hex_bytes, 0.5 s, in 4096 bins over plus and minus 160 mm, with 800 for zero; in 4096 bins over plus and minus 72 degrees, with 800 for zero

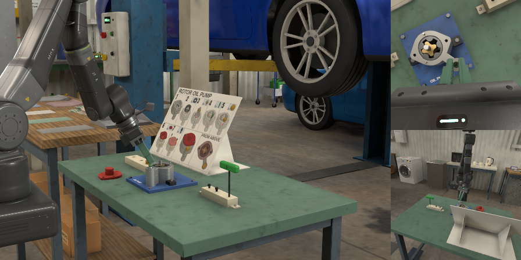R -146 397 1619, 48 87 11, 22 0 -98, 10. Base. Camera 1298, 0 19 98, 100 1 0

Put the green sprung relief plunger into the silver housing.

7AC80188E800800800FFB800800800
